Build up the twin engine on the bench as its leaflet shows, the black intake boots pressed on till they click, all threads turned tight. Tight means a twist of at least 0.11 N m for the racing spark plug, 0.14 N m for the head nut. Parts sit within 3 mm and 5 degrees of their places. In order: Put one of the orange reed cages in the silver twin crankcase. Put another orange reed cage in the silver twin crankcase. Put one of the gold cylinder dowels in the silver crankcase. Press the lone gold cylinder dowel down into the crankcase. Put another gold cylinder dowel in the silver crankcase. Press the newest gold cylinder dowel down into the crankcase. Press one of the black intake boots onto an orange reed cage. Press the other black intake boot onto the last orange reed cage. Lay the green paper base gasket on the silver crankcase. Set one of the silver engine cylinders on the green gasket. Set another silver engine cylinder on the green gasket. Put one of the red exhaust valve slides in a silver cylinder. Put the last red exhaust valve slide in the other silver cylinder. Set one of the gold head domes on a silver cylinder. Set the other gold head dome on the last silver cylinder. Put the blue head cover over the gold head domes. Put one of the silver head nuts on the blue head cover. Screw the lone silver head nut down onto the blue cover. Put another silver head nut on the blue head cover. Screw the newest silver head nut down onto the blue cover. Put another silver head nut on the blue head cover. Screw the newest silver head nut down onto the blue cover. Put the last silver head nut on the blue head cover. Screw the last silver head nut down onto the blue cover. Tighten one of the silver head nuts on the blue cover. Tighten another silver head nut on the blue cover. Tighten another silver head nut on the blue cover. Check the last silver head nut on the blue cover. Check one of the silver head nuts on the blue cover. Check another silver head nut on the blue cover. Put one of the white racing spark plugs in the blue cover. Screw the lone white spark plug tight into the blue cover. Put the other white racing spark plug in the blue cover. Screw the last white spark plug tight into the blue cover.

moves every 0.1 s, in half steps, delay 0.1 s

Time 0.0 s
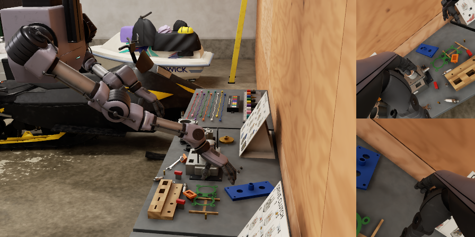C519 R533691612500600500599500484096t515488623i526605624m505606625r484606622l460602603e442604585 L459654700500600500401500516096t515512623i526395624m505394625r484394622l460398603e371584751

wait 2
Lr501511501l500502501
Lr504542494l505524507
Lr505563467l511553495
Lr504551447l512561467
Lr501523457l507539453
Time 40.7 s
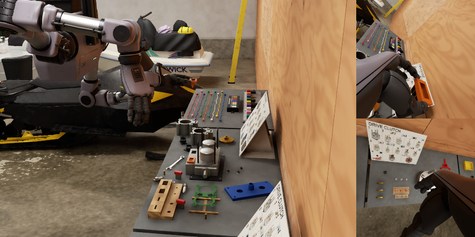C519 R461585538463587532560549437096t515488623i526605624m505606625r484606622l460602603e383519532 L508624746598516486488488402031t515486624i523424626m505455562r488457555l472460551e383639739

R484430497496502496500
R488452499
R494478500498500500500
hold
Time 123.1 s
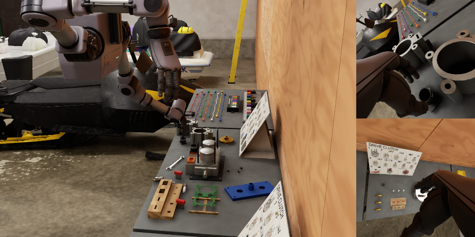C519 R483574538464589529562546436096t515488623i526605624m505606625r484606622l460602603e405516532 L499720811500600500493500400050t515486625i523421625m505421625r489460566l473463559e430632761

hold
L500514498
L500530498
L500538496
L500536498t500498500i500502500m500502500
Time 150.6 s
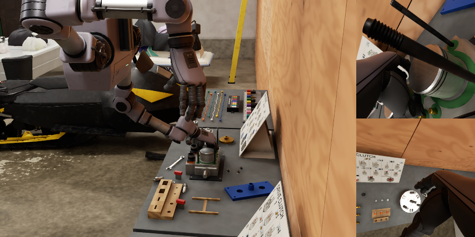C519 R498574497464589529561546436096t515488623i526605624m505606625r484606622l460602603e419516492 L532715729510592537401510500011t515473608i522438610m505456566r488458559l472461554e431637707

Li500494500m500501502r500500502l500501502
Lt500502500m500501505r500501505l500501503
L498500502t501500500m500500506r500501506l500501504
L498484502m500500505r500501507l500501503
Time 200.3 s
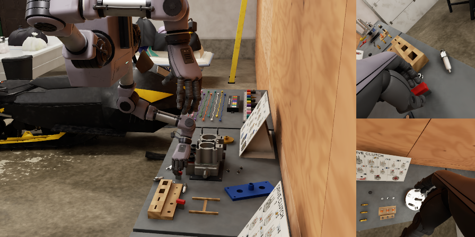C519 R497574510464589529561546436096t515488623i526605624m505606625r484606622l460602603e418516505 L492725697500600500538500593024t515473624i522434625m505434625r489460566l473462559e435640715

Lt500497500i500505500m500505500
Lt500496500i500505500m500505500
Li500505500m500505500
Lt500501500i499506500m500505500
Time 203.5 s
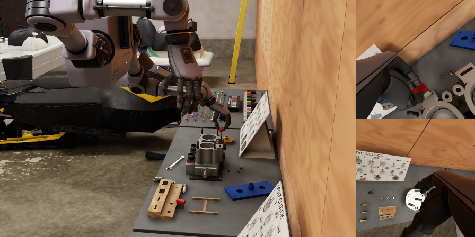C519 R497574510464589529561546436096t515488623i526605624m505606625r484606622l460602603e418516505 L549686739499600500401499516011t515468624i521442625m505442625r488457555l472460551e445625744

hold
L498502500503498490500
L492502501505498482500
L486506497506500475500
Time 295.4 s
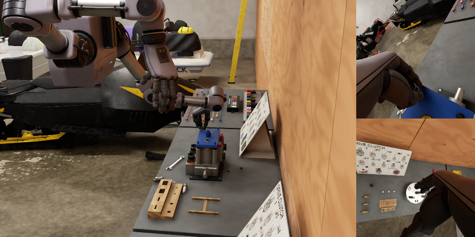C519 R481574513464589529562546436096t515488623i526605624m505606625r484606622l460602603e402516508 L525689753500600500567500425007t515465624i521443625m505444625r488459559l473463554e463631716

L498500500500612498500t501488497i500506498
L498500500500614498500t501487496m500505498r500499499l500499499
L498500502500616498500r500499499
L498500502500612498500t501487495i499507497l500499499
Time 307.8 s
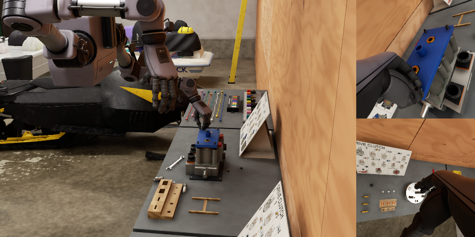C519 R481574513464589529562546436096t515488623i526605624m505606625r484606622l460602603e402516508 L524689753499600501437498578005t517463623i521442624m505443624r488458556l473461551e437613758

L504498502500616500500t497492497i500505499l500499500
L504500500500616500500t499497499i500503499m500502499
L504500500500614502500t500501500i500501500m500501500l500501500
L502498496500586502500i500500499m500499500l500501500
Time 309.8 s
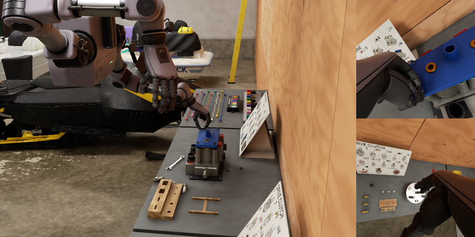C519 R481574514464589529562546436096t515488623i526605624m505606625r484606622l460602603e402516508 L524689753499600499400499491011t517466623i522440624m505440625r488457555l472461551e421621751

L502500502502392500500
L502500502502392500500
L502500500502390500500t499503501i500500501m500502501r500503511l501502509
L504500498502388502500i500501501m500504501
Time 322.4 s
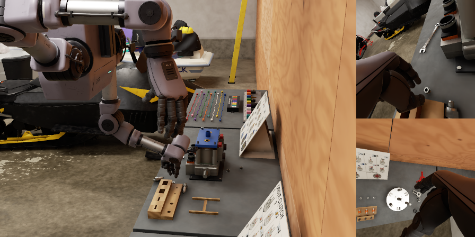C519 R487574469464589529562546436096t515488623i526605624m505606625r484606622l460602603e408516464 L487721682500600500552500415022t515472624i522435625m505435625r489460566l473462559e425643654

L497504512498458502500
L497502508500470502500
L498500504500484500500
hold
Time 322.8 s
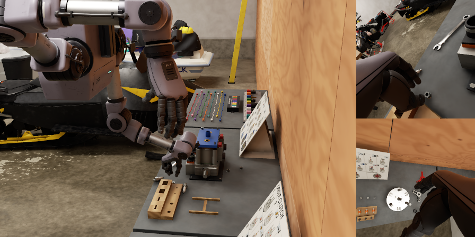C519 R487574469464589529562546436096t515488623i526605624m505606625r484606622l460602603e408516464 L486722685500600500577500436022t515472624i522435625m505435625r489460566l473462559e431643658

hold
hold
L500518500500498500500
L500534500500496500500
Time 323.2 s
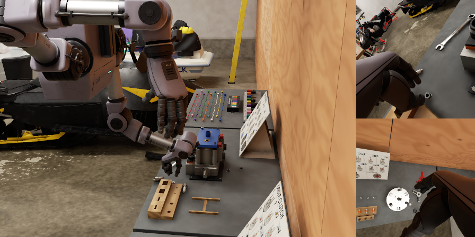C519 R487574469464589529562546436096t515488623i526605624m505606625r484606622l460602603e408516464 L486722685500600500578500438022t515472624i522435625m505435625r489460566l473462559e432643659

L502538498
L502534500t500499500i500502500m500501500
L500534500t500496500i500505500m500505500
L500530500
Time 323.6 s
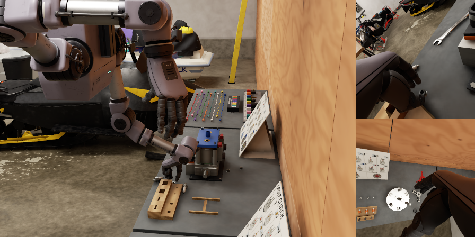C519 R486574469464589529562546436096t515488623i526605624m505606625r484606622l460602603e408516464 L486729685500600500579500439021t515472624i522435625m505435625r489460566l473462559e436643658

L498518498t500496500i500505500m500505500
Lt500497500i500505500m500505500
L500500500t500497500i500505500m500505500
Lt500497500i499506500m500505500
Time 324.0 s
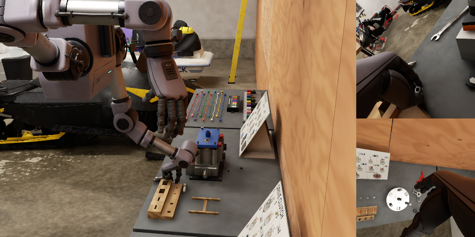C519 R486574469464589529562546436096t515488623i526605624m505606625r484606622l460602603e408516464 L486733685500600500579500439010t515467624i521442626m505442625r489460566l473462559e438642657

Lt500501500i500501500m500501500
Lt501495499i500503499m500502499
Lt501488496i500504497m500504497r500500497l500500498
Lt502484495i500506497m500505497
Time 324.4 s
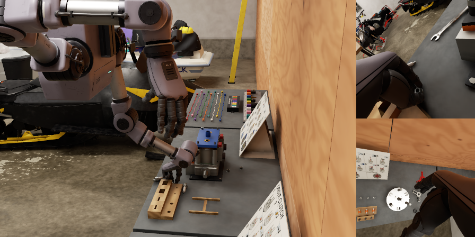C519 R486574469464589529562546436096t515488623i526605624m505606625r484606622l460602603e408516464 L486733685500600500579500439009t515468624i521444626m505444625r489460566l473462559e438642657

L500498500t501486495m500505497r500500497l500500497
L500478500i499507498m500507497r500500497
L500454502t501488496l500500498
L508434503500506500500r500500497l500500498
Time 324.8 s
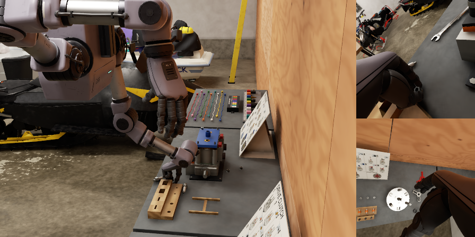C519 R487574469464589529562546436096t515488623i526605624m505606625r484606622l460602603e408516464 L486731685500600500579500439005t515464623i521444625m505443625r489460562l473462556e437642657

L517422507500514502500r500499497l500500498
L529406510500524502500
L537392515500532500500r500499498l500499498
L543388517500534500500
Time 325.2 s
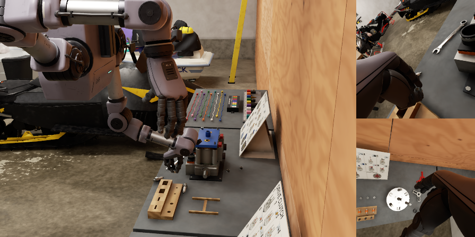C519 R486574469464589529562546436096t515488623i526605624m505606625r484606622l460602603e408516464 L490715686500600500573500431005t515465624i521444625m505444625r488459558l473462554e431643660

L549392516500536500500r500499498l500499498
L566402521500540500500
L582418528500542500500
L599444535500540500500r500499499l500499499
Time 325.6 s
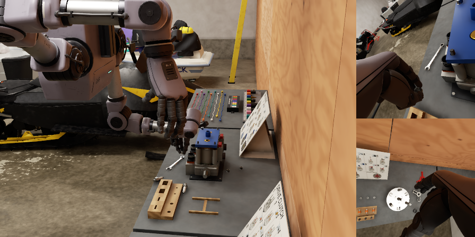C519 R486574469464589529562546436096t515488623i526605624m505606625r484606622l460602603e408516464 L500692690500600499552500415005t515465624i521444625m505444625r488458556l473461552e432642664

L609468538502538500500
L611486538502536500500
L611494538500536500500
L593500533500528498500
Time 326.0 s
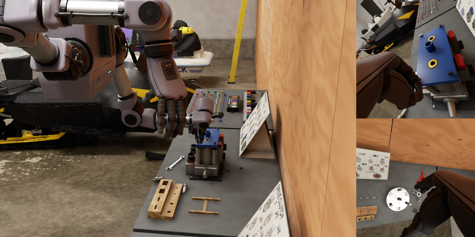C519 R486574469464589529562546436096t515488623i526605624m505606625r484606622l460602603e408516464 L523684697499600500526500403005t515465624i521444625m505444625r488457555l472460551e448639668

L572500527500522498500
L539502513500512498500
L512502503
L500502500
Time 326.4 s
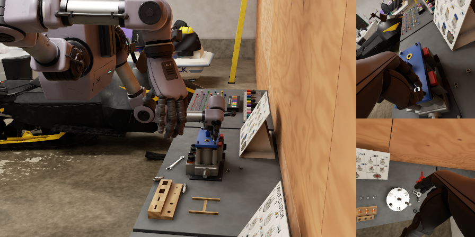C519 R487574469464589529562546436096t515488623i526605624m505606625r484606622l460602603e408516464 L538684703499600499510499401005t515465624i521444625m505444625r488457555l472460551e459636669

hold
hold
hold
L498506500502500500500
L496512500
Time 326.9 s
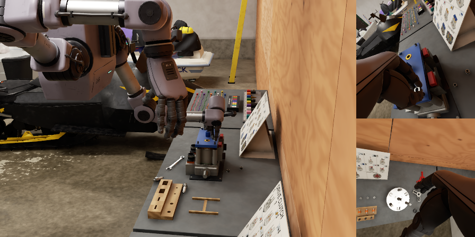C519 R486574469464589529562546436096t515488623i526605624m505606625r484606622l460602603e408516464 L538684703500600500510500401005t515465624i521444625m505444625r488457555l472460551e459636669

L496512498
L500508500
hold
L500502502
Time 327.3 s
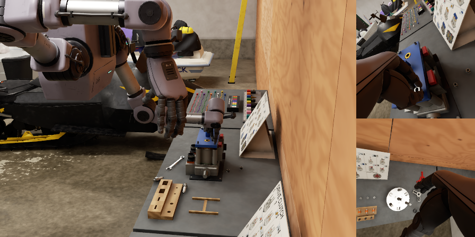C519 R486574469464589529562546436096t515488623i526605624m505606625r484606622l460602603e408516464 L538686703500600500510500401005t515465624i521444625m505444625r488457555l472460551e458636668

L498502500
L498502498
L498504498
L500504500
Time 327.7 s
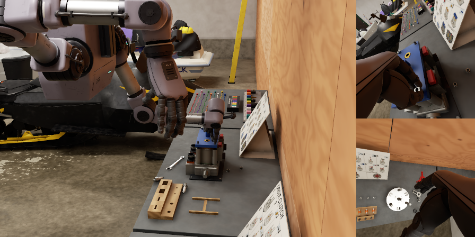C519 R487574469464589529562546436096t515488623i526605624m505606625r484606622l460602603e408516464 L537687703500600500510500401005t515465624i521444625m505444625r488457555l472460551e458636668

L500504502
hold
hold
hold
L500502500
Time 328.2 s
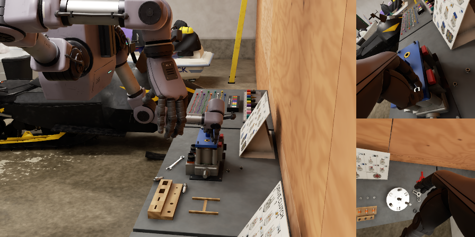C519 R487574469464589529562546436096t515488623i526605624m505606625r484606622l460602603e408516464 L537687703500600500510500401005t515465624i521445625m505444625r488457555l472460551e458636668

L500506500
L498506500
L496504500500508500500
L496502500500546500500
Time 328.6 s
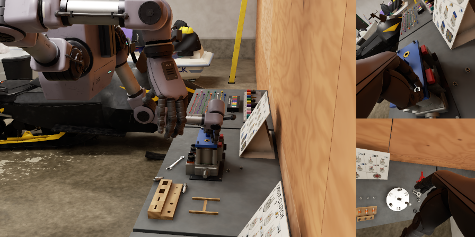C519 R487574469464589529562546436096t515488623i526605624m505606625r484606622l460602603e408516464 L537688703500600500510500401005t515465624i521445625m505444625r488457555l472460551e458636668

L496502500500584500500
L496502502500604500500
L496502502500608500500
L496502502500612500500
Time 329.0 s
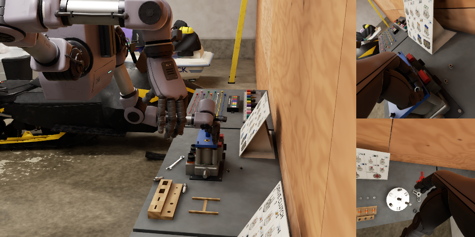C519 R487574469464589529562546436096t515488623i526605624m505606625r484606622l460602603e408516464 L537688703500600500461500408005t516465624i521445625m505445624r488457555l472460551e445638675

L496502502500612500500
L496502502500612500500t499487496m500504498
L496502502500610500500
L496502502498604500500
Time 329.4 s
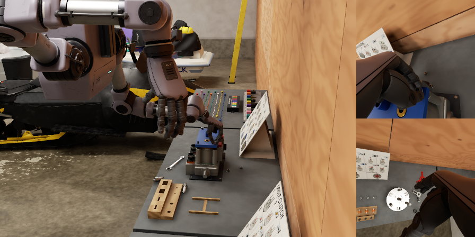C519 R487574469464589529562546436096t515488623i526605624m505606625r484606622l460602603e408516464 L537688702500600501406500466005t516465624i521444625m505445624r488457555l472460551e433632693

L496502504498598500500
L496502504498596500500
L496502504500596500500
L498502504500598500500
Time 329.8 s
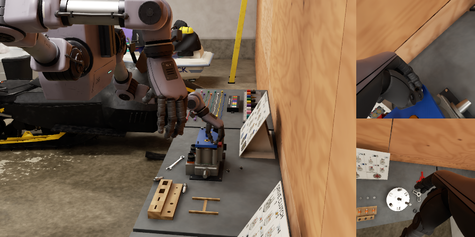C519 R487574469464589529562546436096t515488623i526605624m505606625r484606622l460602603e408516464 L537688702500600501407500537005t515464624i521444625m505444625r488457555l472460551e436621708

L500502504498602500500i499509497m500506498
L500502504498610502500
L500500504500612500500
L500502504500610500500t500494498i500505498m500504498
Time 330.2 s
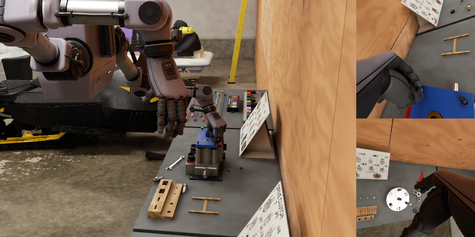C519 R486574469464589529562546436096t515488623i526605624m505606625r484606622l460602603e408516464 L537688703500600500457500590005t515464624i521443626m505443625r488457555l472460551e454618706

L500502502500608502500t500499500i500501500m500501500
L500500500500594502500t500501500i500500499m500500499
L500500498500560502500t500502500
L498500498502514502500i500500499m500499500
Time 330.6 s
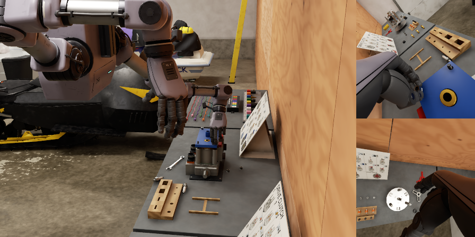C519 R487574469464589529562546436096t515488623i526605624m505606625r484606622l460602603e408516464 L537689703501600499529500596007t515464624i521441626m505442625r488457555l472460551e481613691

L500500500502464502500t500501500i500499500m500499500
L498502502502428502500t499503500i500498500m500497500
L500500502500406500500i500498500m500497500
L500500500498394498500t500501500i500498500
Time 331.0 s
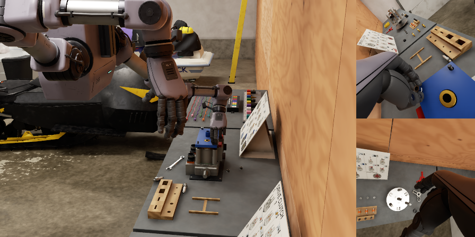C519 R487574469464589529562546436096t515488623i526605624m505606625r484606622l460602603e408516464 L537689703500600501512499599011t515466624i522440626m505440625r488457555l472460551e475615694

L498498498498388498500t500499500
L500498498498390498500m500501500
L500498498498394498500i500501500
L500500498498402496500m500500499r500500501l500500501
